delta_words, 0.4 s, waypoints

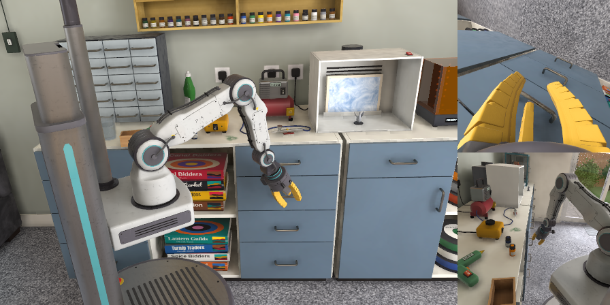R 204 750 1256, 45 87 22, -75 49 -44, 46. Camera 987, -2 40 92, 100 5 0

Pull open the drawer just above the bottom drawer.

R left 1 down 82 near 15 tipnear 1 close 1
